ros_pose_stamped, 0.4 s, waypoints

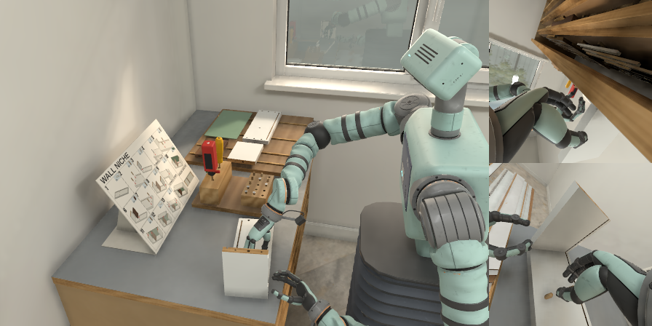R 459 86 65, 2 1 -100, 68 73 2, 19, tips 14 24 105, 20 55 106, 5 55 105. L 388 178 52, 95 10 30, -11 99 0, 40, tips 12 -13 104, 20 -65 105, 6 -65 105. Base. Camera 268 936 912, 22 -82 -52, -97 -25 -2
right_pose: {position: {x: 0.4592, y: 0.0860, z: 0.0652}, orientation: {x: 0.367, y: 0.930, z: 0.009, w: 0.008}}
right_gripper: {position: 0.0190}
right_thumb: {thumb_x: 0.0137, thumb_y: 0.0238, thumb_z: 0.1051}
right_index: {index_x: 0.0202, index_y: 0.0554, index_z: 0.1056}
right_middle: {middle_x: 0.0054, middle_y: 0.0553, middle_z: 0.1049}
left_pose: {position: {x: 0.3878, y: 0.1780, z: 0.0519}, orientation: {x: -0.031, y: 0.589, z: 0.043, w: 0.806}}
left_gripper: {position: 0.0398}
left_thumb: {thumb_x: 0.0125, thumb_y: -0.0128, thumb_z: 0.1040}
left_index: {index_x: 0.0203, index_y: -0.0651, index_z: 0.1052}
left_middle: {middle_x: 0.0056, middle_y: -0.0653, middle_z: 0.1055}
base: {forward: 0.0000, left: 0.0000, turn_left: 0.000}

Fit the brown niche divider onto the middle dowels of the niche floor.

right_pose: {position: {x: 0.4584, y: 0.0852, z: 0.0692}, orientation: {x: 0.367, y: 0.930, z: 0.010, w: 0.009}}
right_gripper: {position: 0.0187}
right_thumb: {thumb_x: 0.0134, thumb_y: 0.0228, thumb_z: 0.1049}
right_index: {index_x: 0.0202, index_y: 0.0560, index_z: 0.1049}
right_middle: {middle_x: 0.0053, middle_y: 0.0549, middle_z: 0.1049}
left_pose: {position: {x: 0.3867, y: 0.1777, z: 0.0522}, orientation: {x: -0.030, y: 0.588, z: 0.044, w: 0.807}}
left_gripper: {position: 0.0406}
left_thumb: {thumb_x: 0.0125, thumb_y: -0.0121, thumb_z: 0.1039}
left_index: {index_x: 0.0204, index_y: -0.0652, index_z: 0.1052}
left_middle: {middle_x: 0.0056, middle_y: -0.0654, middle_z: 0.1056}
base: {forward: -0.0001, left: 0.0004, turn_left: 0.000}
